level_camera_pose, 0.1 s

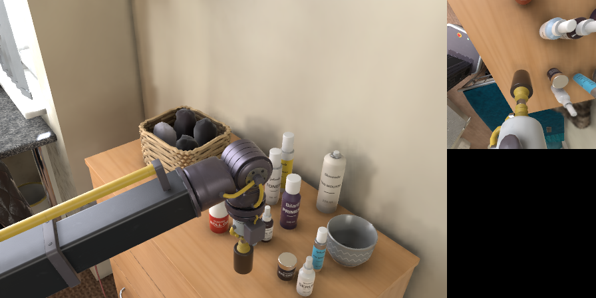R 38 576 521, 1 100 0, 84 -1 54, 0. Camera 667, 0 56 83, 100 0 0
R510644380501600500584499554000

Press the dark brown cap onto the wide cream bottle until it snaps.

R511632381507600503584493554000
